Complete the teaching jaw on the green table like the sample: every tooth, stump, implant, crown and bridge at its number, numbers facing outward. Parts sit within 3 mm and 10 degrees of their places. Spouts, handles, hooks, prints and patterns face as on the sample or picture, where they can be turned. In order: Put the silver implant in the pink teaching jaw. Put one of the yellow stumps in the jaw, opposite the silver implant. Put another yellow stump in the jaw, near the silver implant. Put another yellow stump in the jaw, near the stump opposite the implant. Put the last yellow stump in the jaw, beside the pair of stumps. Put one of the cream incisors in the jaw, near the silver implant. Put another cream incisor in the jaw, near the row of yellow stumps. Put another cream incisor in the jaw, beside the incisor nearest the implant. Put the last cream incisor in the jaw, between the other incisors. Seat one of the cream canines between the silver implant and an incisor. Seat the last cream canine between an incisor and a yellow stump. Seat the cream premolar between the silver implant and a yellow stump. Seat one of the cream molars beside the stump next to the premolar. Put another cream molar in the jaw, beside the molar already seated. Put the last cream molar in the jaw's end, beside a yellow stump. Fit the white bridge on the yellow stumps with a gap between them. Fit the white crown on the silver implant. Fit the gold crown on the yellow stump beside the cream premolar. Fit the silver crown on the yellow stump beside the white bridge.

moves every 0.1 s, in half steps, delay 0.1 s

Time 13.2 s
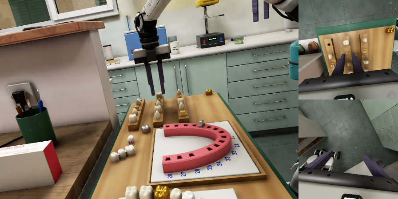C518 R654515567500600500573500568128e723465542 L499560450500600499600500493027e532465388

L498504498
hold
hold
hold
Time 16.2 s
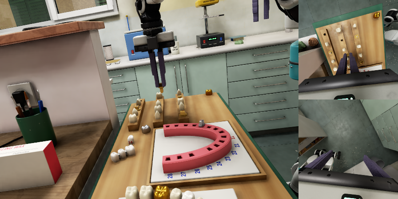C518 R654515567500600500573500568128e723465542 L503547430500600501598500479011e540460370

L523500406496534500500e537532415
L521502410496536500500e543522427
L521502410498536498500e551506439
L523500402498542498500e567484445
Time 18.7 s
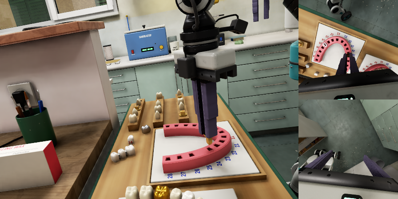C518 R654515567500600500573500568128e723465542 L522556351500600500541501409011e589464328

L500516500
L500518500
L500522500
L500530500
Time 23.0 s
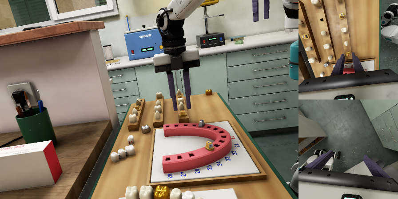C518 R654515567500600500573500568128e723465542 L516563410500600500600500492030e550469347

L500520500
L498510502500500500470
L500504500
hold
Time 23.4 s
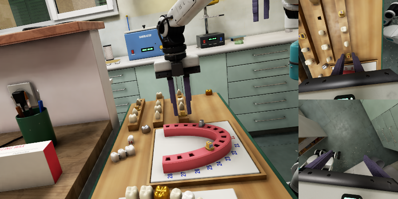C518 R654515567500600500573500568128e723465542 L516566410500600500600500492030e548472347

L500500500
hold
hold
L500498500
L500490500e504488502
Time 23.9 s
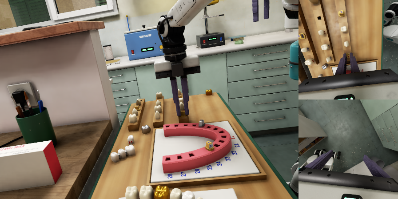C518 R654515567500600500573500568128e723465542 L516566410500600500600500492013e548472347

L500478500
L500454498500496500500
L500432494500488500500
L498428482500468500500
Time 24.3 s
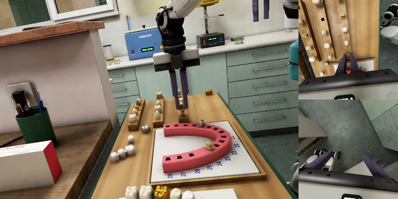C518 R654515567500600500573500568128e723465542 L516559409500600500600500494013e550468347

L498438470500448500500
L497464454500430498500
L497486440500416498500e544456497
L495496434498410500500
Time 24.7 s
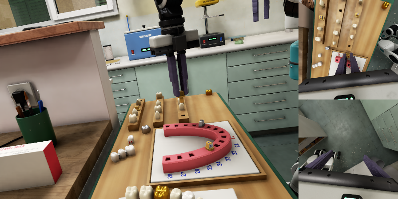C518 R654515567500600500573500568128e723465542 L515548401500600501593500538013e559459345

L495500434498410500500
L497502444500416500500
L497504454500428500500e524474508
L498514470498450500500
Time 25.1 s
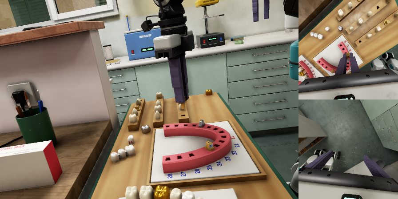C518 R654515567500600500573500568128e723465542 L514548388500600501550499587013e568452344

L500524484498472500500
L500522494
L500516498500498500500
hold
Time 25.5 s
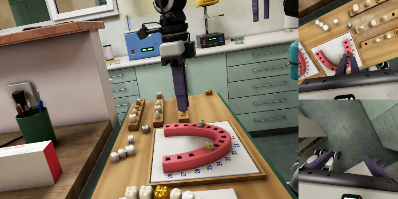C518 R654515567500600500573500568128e723465542 L514552385500600500532500595013e569450346

hold
hold
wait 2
L500508502
L500518502
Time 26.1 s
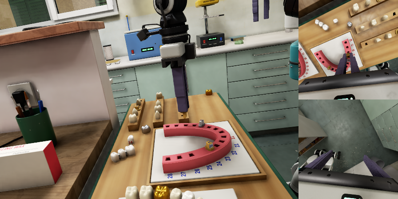C518 R654515567500600500573500568128e723465542 L514553385500600500532500595013e568450346

L500522500500498500500
L500520500
L500518500
L500516500
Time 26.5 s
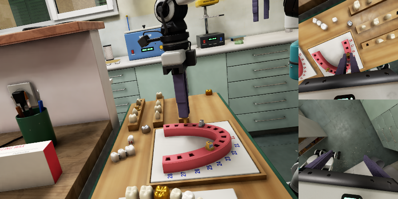C518 R654515567500600500573500568128e723465542 L514557385500600500532500595013e566451346

L500518500
L500522500
L500530500
L500534500
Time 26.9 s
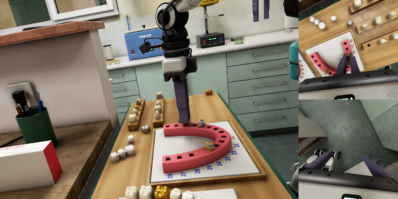C518 R654515567500600500573500568128e723465542 L514562385500600500532500595013e564453346

L500524500
hold
hold
hold
L500510500
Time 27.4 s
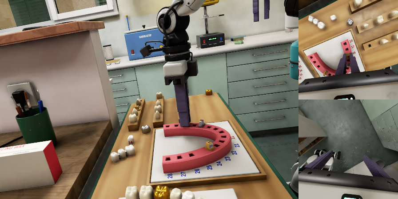C518 R655515567500600500573501568128e723465542 L514563385499600500531501595014e563454346

L500504500502500498510
L500502500502500498509
hold
hold
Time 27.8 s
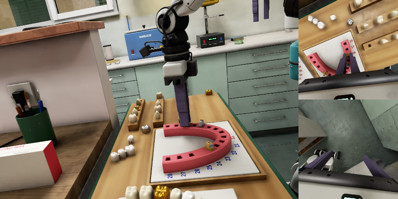C518 R654515567500600500573500568128e723465542 L514563385500600500531500595014e563454346

hold
L500500500
hold
L500490500
L500476502
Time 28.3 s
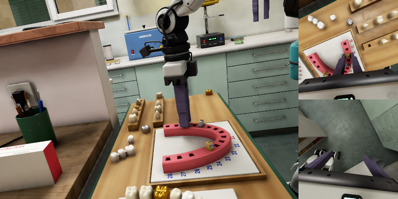C518 R654515567500600500573500568128e723465542 L514563385500600500532500595022e563454346

L496456506500494500500e514480508
L488446516500484500507
L473462538498462500500
L457484561498440500500
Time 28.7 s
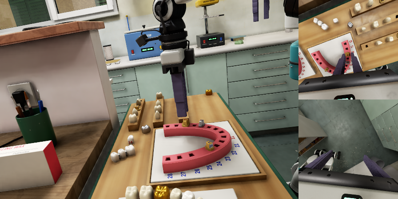C518 R654515567500600500573500568128e723465542 L513554387500600500526500597023e566450347

L445498581500422500500e435496567
L437500593502410500500e433494587
L433500599502404500500e433504589
L431500599500404502500e435522581
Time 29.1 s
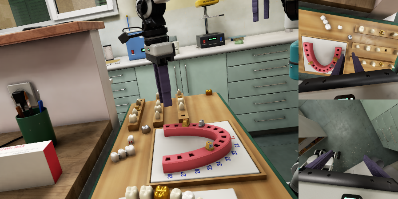C518 R654515567500600500573500568128e723465542 L502552403501600499470501595030e553449362

L431500599500404502500e439534575
L431500597502404502500e445542573
L437504591502410502500e453544573
L445512581502422502500e461546567
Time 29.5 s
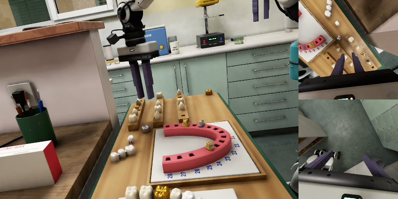C518 R654515567500600500573500568128e723465542 L487552425501600499414501551030e539456381

L459526557502444504500e471540550
L476536532502466504500e480532530
L486528514502484502500e488524510
L494516504e494514496
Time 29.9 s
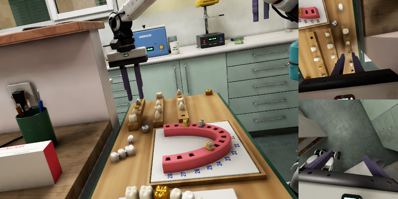C518 R654515567500600500573500568128e723465542 L479558438501600500400501508030e532465393

Le496506496
hold
hold
hold
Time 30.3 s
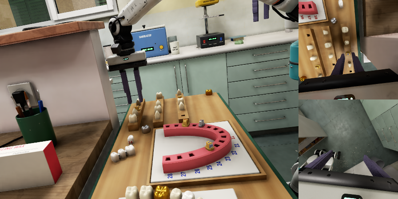C518 R654515567500600500573500568128e723465542 L478560439500600500400500506030e531467393

hold
L500510500500502500500
L500520500500504500500
L500526500
L500526502
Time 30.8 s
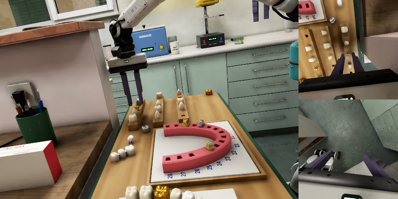C518 R654515567500600500573500568128e723465542 L478563439500600500400500508030e531468393

L500520500
L498510500500500502470
hold
hold
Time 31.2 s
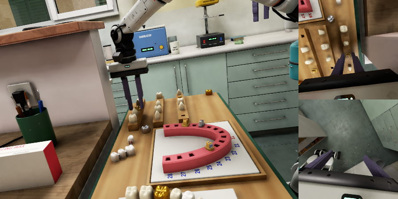C518 R654515567500600500573500568128e723465542 L478566439500600500400500508030e530469393

hold
hold
L500502500
L500500500
L500490500
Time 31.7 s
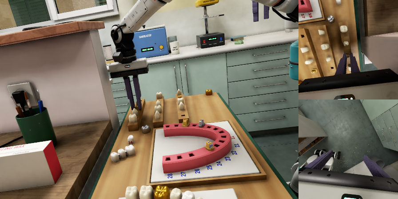C518 R654515567500600500573500568128e723465542 L478566439500600500400500508013e530469393

L500474500
L502446496
L504424488500504500500
L515426464500510498500
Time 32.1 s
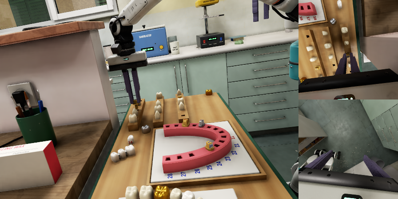C518 R654515567500600500573500568128e723465542 L478558438499600501400499509013e531466392

L525444436498516498500
L533470406498528500500
L540490393498538500500
L540502399500542498500
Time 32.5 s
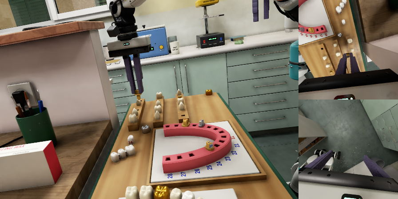C518 R654515567500600500573500568128e723465542 L484547422499600500403499525013e537462375

L533502412498542498500e529548404
L529502420496542498500e533536424
L531502418496544498500e545498445
L533500414498544500500e555470455
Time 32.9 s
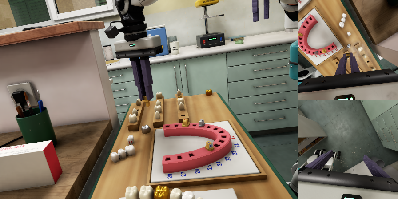C518 R654515567500600500573500568128e723465542 L491548403500600501417499555013e544471353

L533498406498546500500e563466457
L538500395498554500500e571470455
L544500385498558498500e579474455
L546500379498558498500e581480457
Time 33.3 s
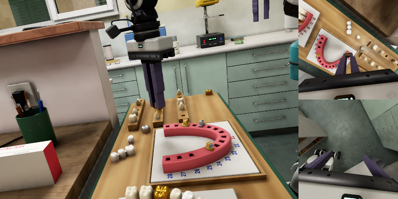C518 R654515567500600500573500568128e723465542 L499548382499600501444499583013e558464342

L546500381498554498500
L542500389498544498500
L535504403498532498500
L525516430498518500500
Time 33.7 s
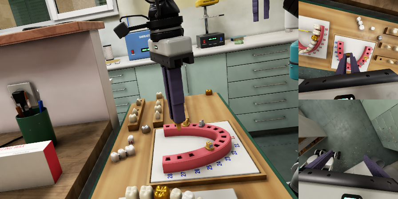C518 R654515567500600500573500568128e723465542 L508548356500600501478499597013e576461333

L515524458498510500500
L506522482
L500514494
hold
